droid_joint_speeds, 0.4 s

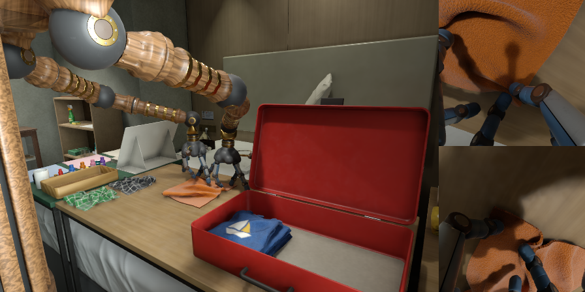R joints 4 75 -108 46 96 -70 -124, 788 17 22, -10 2 -99, -97 23 10, 39, tips 0 -30 177, 146 0 157, 0 28 178, -146 0 157. L joints 34 73 -103 75 76 -74 31, 767 198 38, 0 0 -100, -97 23 0, 2, tips 0 8 179, 116 0 177, 0 -14 179, -116 0 177. Torso joints 396. Base. Camera -184 -768 502, 75 63 -23, 64 -77 -4

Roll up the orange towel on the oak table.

[0.01, 0.00, 0.00, 0.04, -0.01, 0.01, 0.03, 0.70, 0.000, -0.004, -0.002, 0.000, 0.000, 0.000, 0.000, -0.016, -0.006, 0.004, 0.000, 0.003, 0.00, 0.00, 0.00, 0.00, 0.00, 0.00, 0.00, 1.00, 0.000, 0.000, 0.000, 0.000, 0.000, 0.000, 0.000, 0.000, 0.000, 0.000, 0.000, 0.000, 0.000, 0.000, 0.000, 0.000]
